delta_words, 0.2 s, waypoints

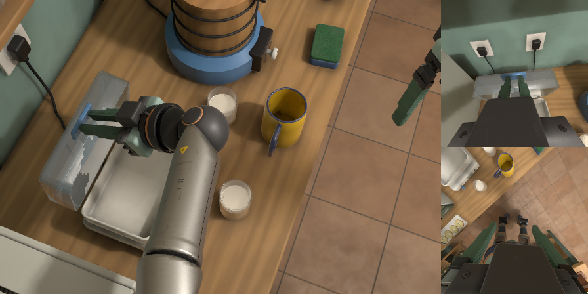R 274 592 329, 0 100 0, 92 0 40, 80. L -199 740 376, -79 53 32, 39 2 92, 16. Camera 1001, 0 91 41, 100 0 0

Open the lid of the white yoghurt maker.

R right 0 tipaway 0 L left 31 down 1 away 13 tipaway 0
